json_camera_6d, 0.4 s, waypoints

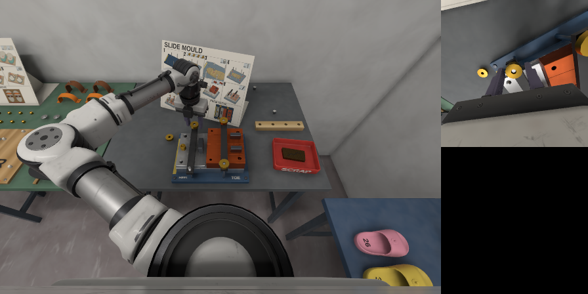R -104 -93 709, -1 58 82, 96 22 -15, 43. Base. Head 0 54. Camera 603, 0 -58 -81
{"arm": {"position": [-0.104, -0.093, 0.709], "rotation": [0.266, -0.787, 0.557, 0.964, 0.222, -0.147], "gripper": 0.043}, "base": [0.000, 0.000, 0.000], "head": [0.001, 0.949]}

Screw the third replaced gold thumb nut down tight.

{"arm": {"position": [-0.104, -0.093, 0.709], "rotation": [-0.605, -0.653, 0.456, 0.796, -0.493, 0.351], "gripper": 0.043}, "base": [0.000, 0.000, 0.000], "head": [-0.001, 0.948]}
